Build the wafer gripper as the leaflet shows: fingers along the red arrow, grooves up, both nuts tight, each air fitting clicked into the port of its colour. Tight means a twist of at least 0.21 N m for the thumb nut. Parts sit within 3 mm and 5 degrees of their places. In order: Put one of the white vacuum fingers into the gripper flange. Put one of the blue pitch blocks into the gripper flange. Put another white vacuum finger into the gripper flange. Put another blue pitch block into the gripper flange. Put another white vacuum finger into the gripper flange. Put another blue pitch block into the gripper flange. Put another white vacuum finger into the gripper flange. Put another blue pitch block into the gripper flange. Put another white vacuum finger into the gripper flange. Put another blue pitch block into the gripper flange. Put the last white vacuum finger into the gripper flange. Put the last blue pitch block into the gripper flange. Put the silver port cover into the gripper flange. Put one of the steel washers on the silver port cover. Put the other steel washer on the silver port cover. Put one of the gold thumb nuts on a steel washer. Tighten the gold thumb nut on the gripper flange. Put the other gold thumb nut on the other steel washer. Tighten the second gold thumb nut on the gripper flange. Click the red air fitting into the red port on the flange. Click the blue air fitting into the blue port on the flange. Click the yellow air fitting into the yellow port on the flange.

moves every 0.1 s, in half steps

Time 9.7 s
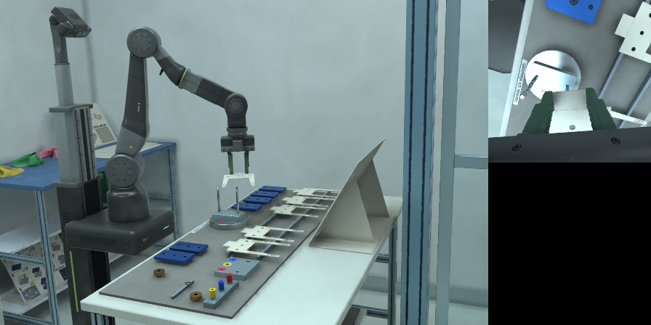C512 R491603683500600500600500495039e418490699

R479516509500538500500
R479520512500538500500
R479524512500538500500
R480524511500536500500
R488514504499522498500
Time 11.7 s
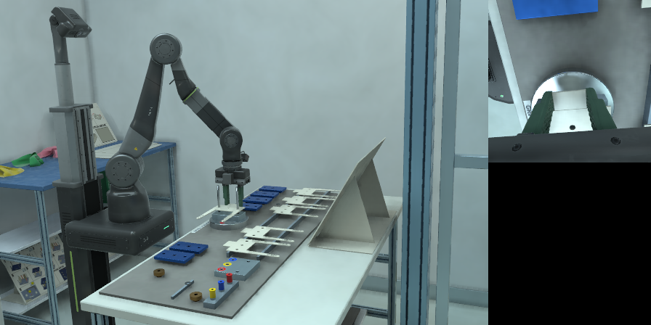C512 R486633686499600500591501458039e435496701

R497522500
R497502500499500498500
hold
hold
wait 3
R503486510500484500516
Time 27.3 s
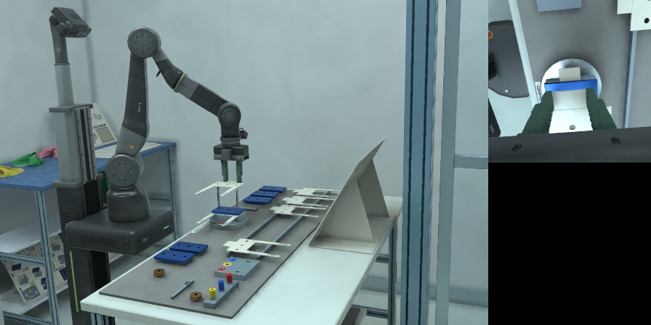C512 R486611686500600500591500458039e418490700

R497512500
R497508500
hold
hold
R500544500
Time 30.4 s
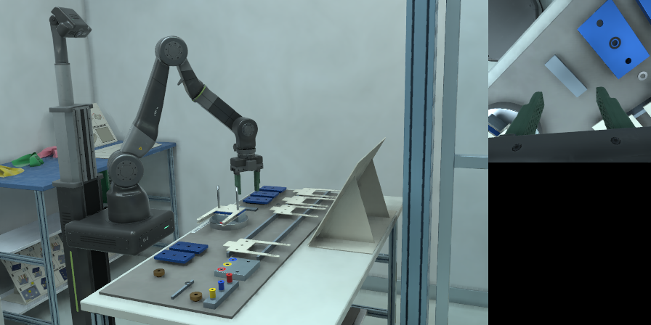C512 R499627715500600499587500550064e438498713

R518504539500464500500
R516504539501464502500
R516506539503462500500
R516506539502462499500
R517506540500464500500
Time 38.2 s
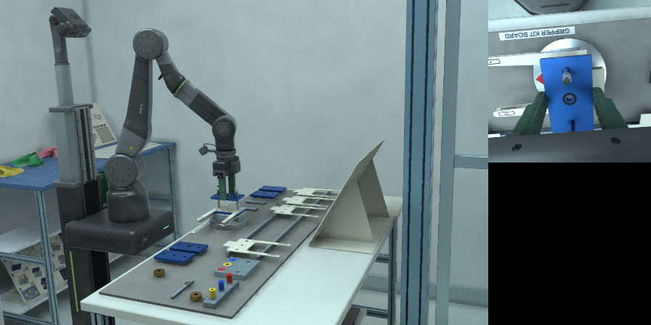C512 R481622676500600500542500591055e424492697

R498564501499500498513
R497536500
R497516500500500500500
hold
hold
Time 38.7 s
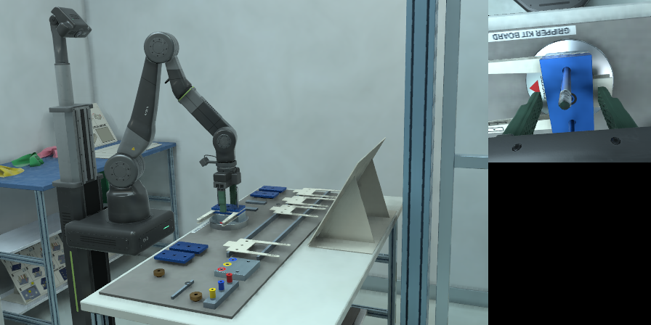C512 R481629676500600500542500591068e432495696

hold
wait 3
R500474500500500500496
R501446502
R507426505
R516418510
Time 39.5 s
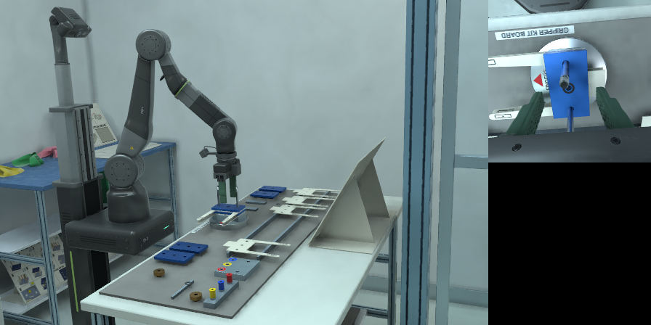C512 R482620677500600500542500591064e424492697

R531418519
R547428529
R565464540
R576504547
R579540547
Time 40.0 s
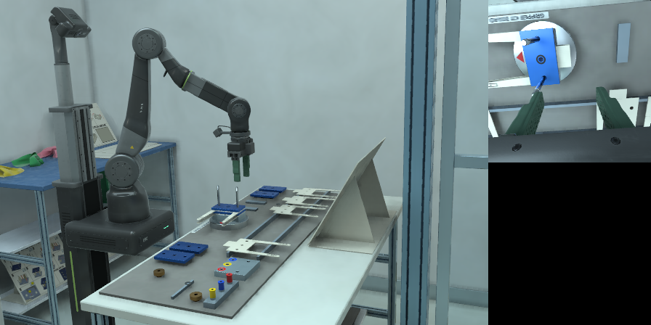C512 R496607685500600500542500591064e424492700

R573556544
R566562542
R562560540
R556556535
R549550530
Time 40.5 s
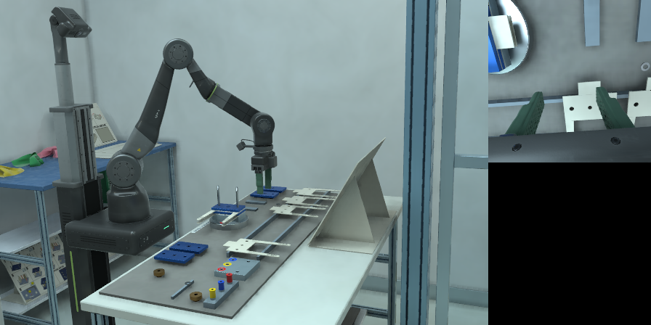C512 R514622696499600500542501591064e446502705

R540540524
R531530519
R517516512
hold
hold
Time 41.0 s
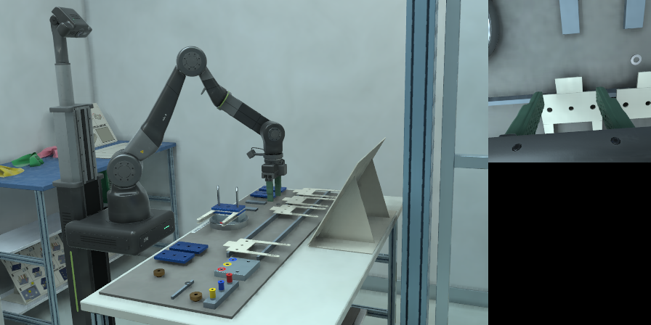C512 R521629701500600500542500591064e454507708

hold
R496500498500502500500
hold
R499512498
R499538498
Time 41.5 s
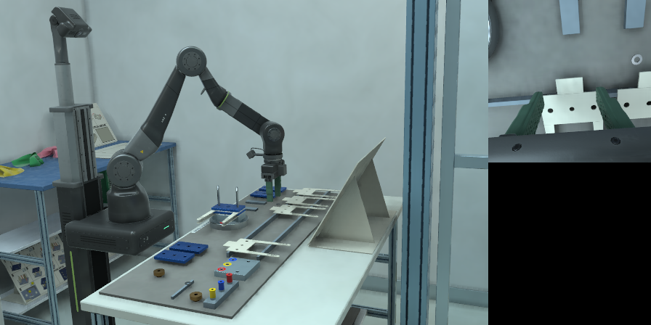C512 R521630701500600500542500591064e455507708

R497552500
R497544500
R497526500500500497460
R497512500500500497460
R497504500500500500460
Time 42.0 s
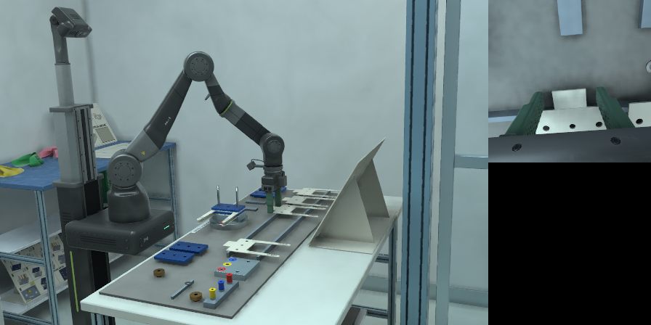C512 R521640701500600500542500591056e460512709

R499500498500500500460
R499498498500500500460
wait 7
R496498498
hold
hold
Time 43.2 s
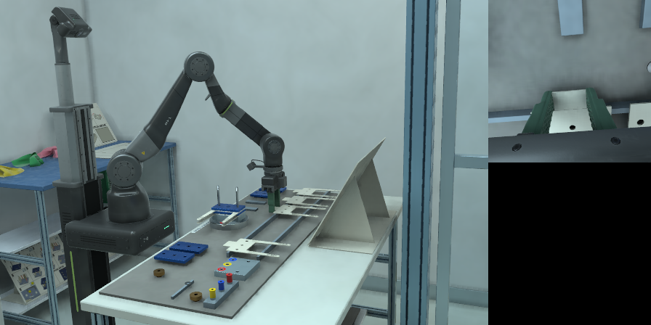C512 R521640701500600500542500591039e460512709

hold
R493472498500506500500
R488444497500512500500
R478430492500522500500
R473432488500532500500
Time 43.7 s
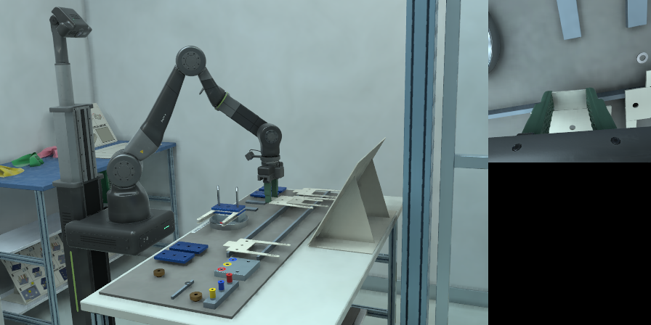C512 R518630700500600500553500585039e454507708

R469438487500536500500
R469444487500536500500
R469452487500536500500
R467458488500538500500
R467460488500538500500
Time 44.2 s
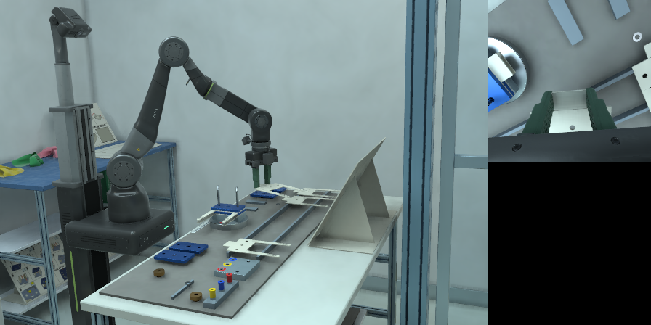C512 R510616696500600500579500562039e441499705

R469462487500536500500
R469468487500536500500
R470472488499536498500
R468478489500536500500
R467482488500538500500
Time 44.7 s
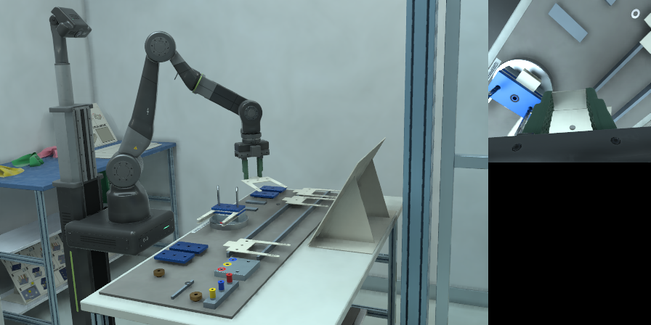C512 R502609693500600500595500532039e430494703

R469486487498538501500
R469488487498536501500
R470494488500536500500
R470496488499536498500
R469498487499536498500
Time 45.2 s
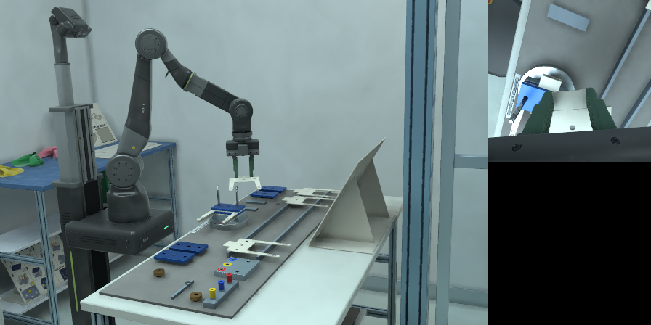C512 R495607690500600500600500498039e423492701

R467500488500536500500
R470504488500538500500
R470506488500538500500
R469508487500536500500
R470508488498534501500
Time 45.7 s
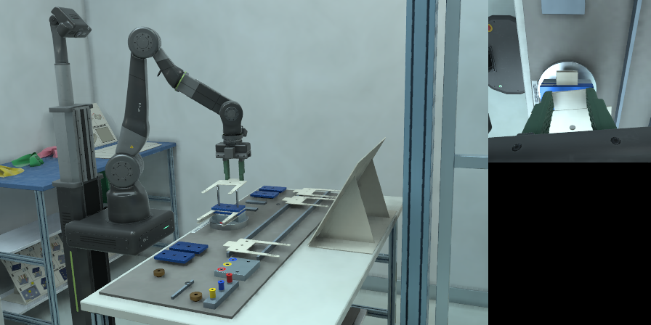C512 R487609686500600500593500464039e418490700

R481504492498522501500
hold
hold
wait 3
R500500500
hold
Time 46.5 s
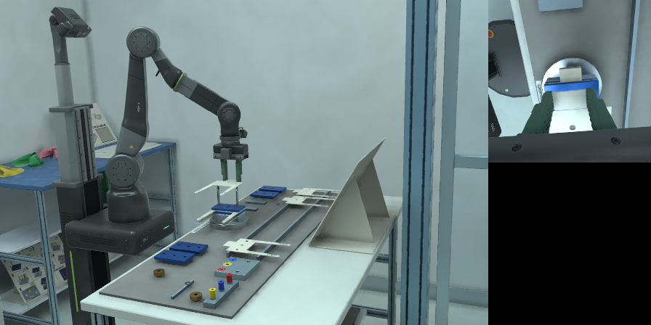C512 R485610686500600500591500458039e417490700

hold
hold
R500504500
R500508500
R500512500
R497512500
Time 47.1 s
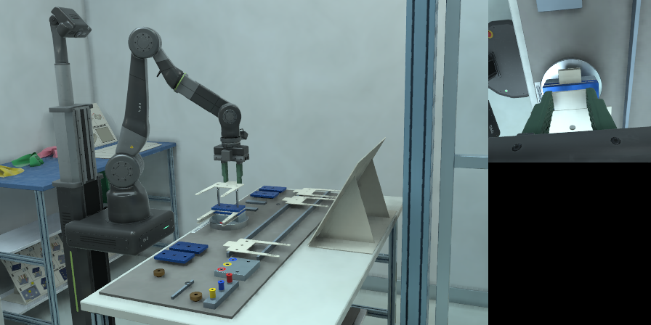C512 R486611686500600500591500458039e419490700

R497508500
hold
hold
R499540498
R499578498
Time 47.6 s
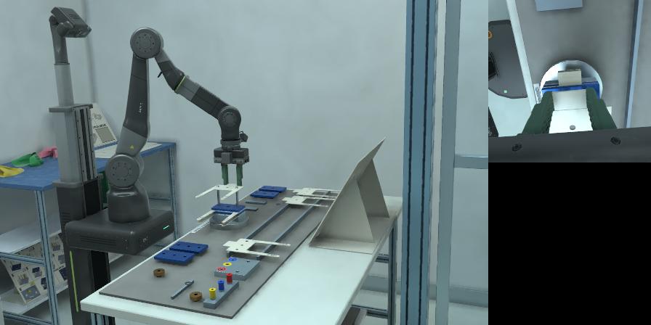C512 R485615686500600500591500458039e422491700

R500578500
R497554500500500500517
R497530500
R497514500
hold
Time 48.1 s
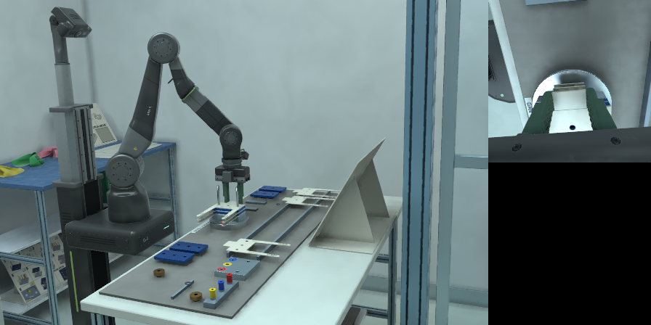C512 R486629686499600500591500458039e434495701

hold
hold
hold
hold
R499470498502500499505
R498442497
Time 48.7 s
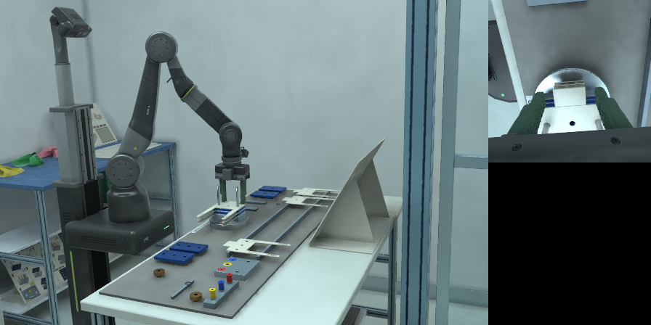C512 R486625686500600500591500458061e431495700

R494418492499496498500
R490410485498488501500
R483412470500478500500
R477426455500472500500
R472454446500466500500
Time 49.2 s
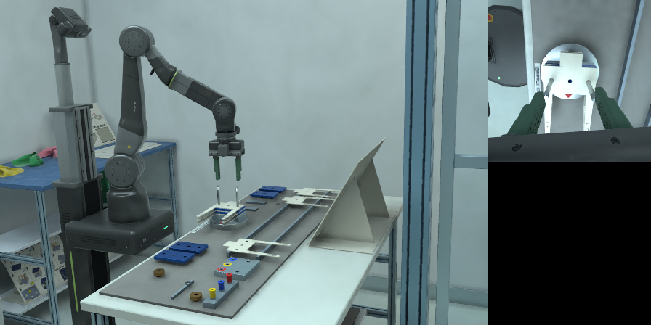C512 R482604678501600500597499474061e412489699

R472484443500462500500
R471508441498462501500
R471522441498462501500
R471530441498462501500
R471530441500462500500
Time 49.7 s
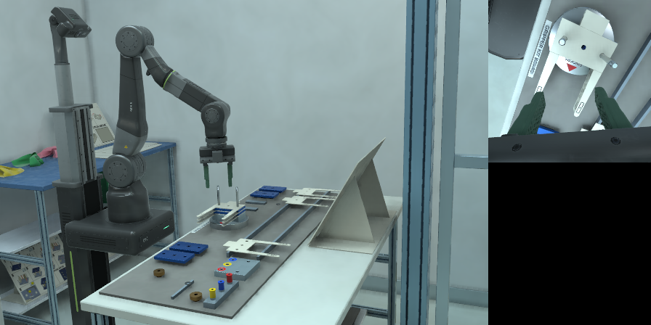C512 R474608662500600500600500510061e411489695

R469530442500462500500
R471530444500462500500
R471530444498462501500
R471532441498462501500
R471532441497462500500
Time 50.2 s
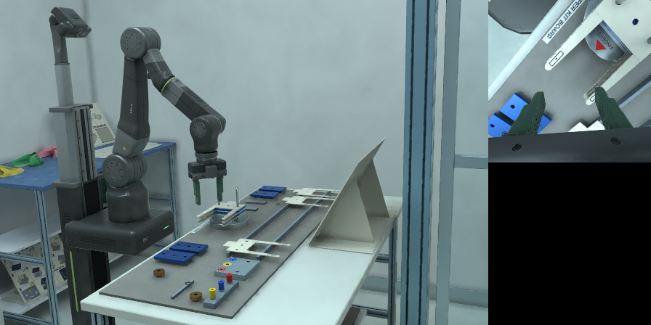C512 R467616647500600500590500544061e417491688

R469530442499462498500
R471528444500462500500
R472528443498462501500
R472528443498460501500
R469526442498460501500
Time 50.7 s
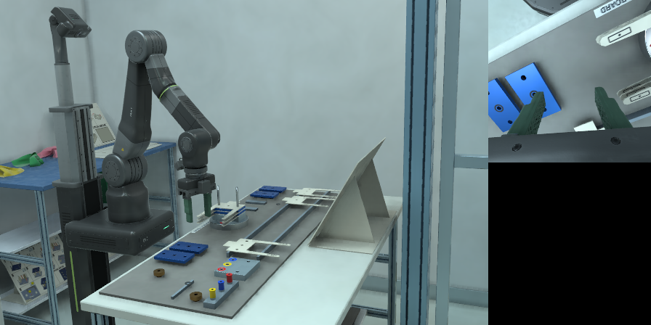C512 R459624631500600500569500573061e423494678

R469524442500462500500
R471522444499464498500
R473520447497466500500
R477514455498468501500
R484506474500480500500
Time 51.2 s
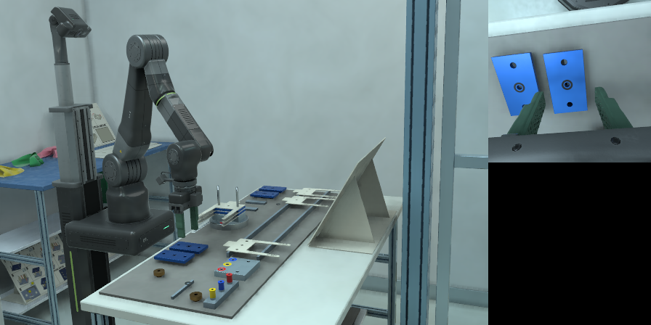C512 R453629617500600500543500590061e425497668

R494502492
hold
hold
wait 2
R500498503
R501498504
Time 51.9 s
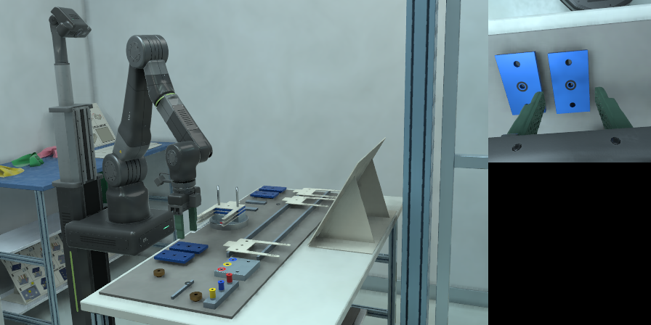C512 R452630617500600500542500591061e425498667

hold
hold
hold
R498526501
R500552500
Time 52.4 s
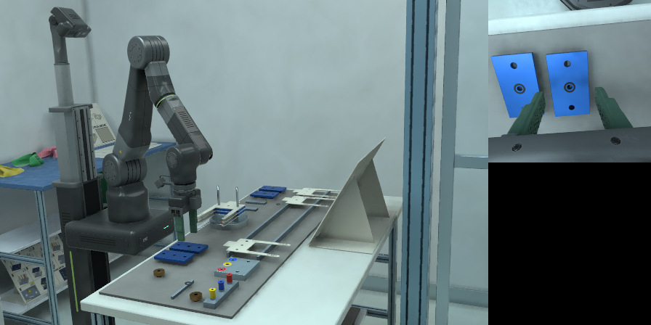C512 R452633617500600500542500591061e426498666

R500554500
R500538503
R498520504
hold
hold
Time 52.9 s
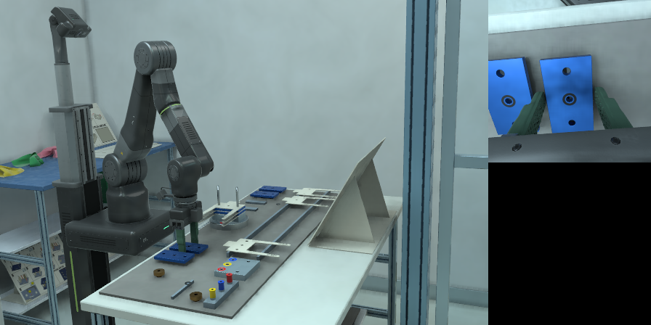C512 R453641617500600500542500591061e432502660

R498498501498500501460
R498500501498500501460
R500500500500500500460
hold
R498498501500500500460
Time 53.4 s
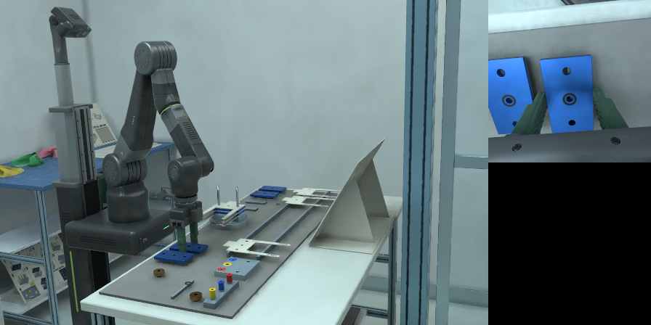C512 R453641617500600500542500591055e432503660

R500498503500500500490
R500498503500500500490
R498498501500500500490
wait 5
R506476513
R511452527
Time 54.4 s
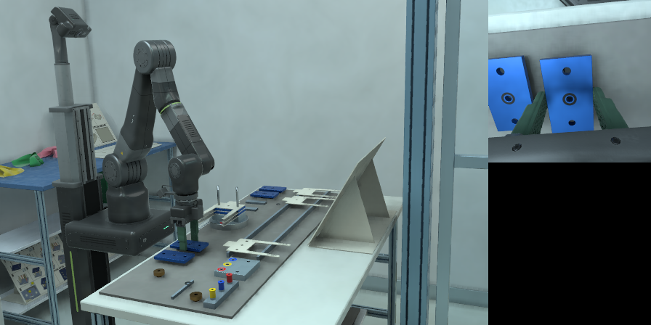C512 R454638619500600500542500591055e431502662

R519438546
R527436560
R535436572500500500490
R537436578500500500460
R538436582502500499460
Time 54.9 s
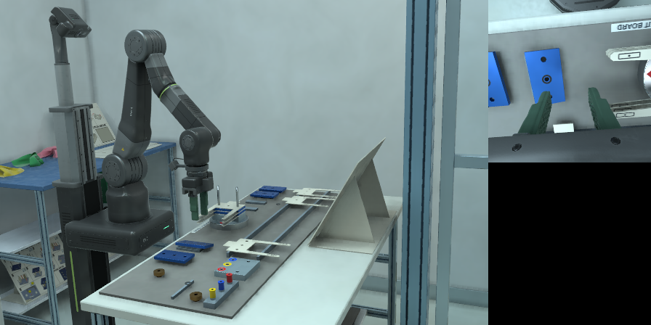C512 R462621636500600499542501591045e422493680

R532446569502500499460
R517472537502500499466
hold
hold
R489518480493500503540
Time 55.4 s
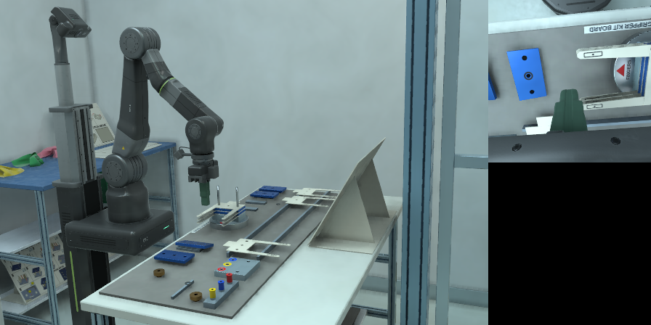C512 R465616643500600499542501591000e417491687

R479536461483500508540
R473548447479500509540
R472550443481498508540
R473546447481498508540
R478536456481500508540
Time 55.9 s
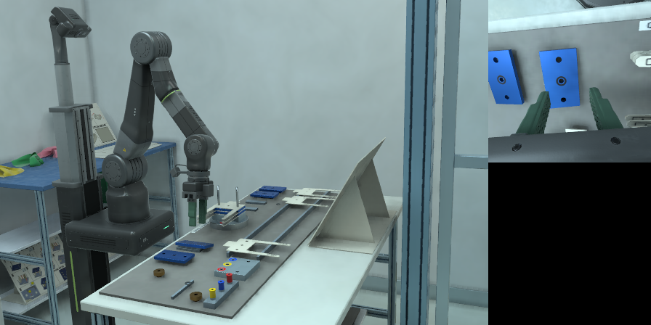C512 R458628629492598482541519589058e427495679

R487520477487500506524
R494506492
hold
hold
hold
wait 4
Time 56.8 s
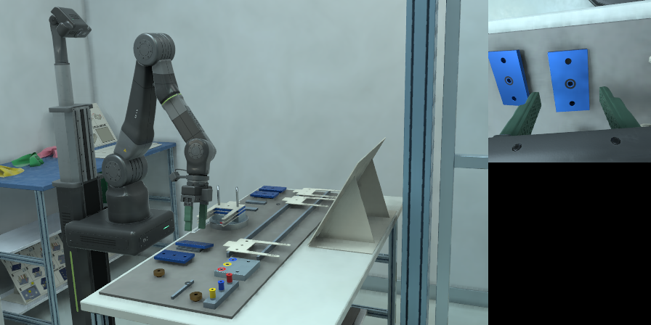C512 R457630627491597478541524588072e429496677

R495526494504500499500
R494552489509502498500
R494554489507502499500
R495536494
R496520498
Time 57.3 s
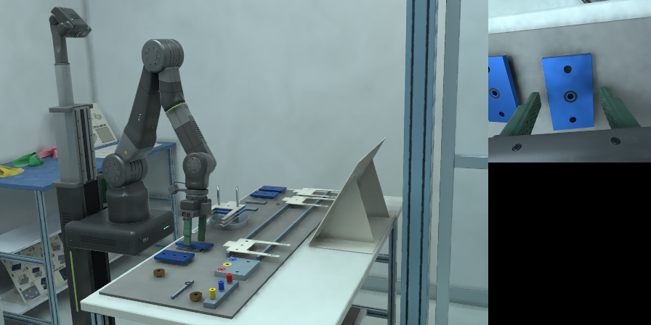C512 R456640625491598483542520589072e436501670

R498508501
R498504501
hold
hold
hold
hold
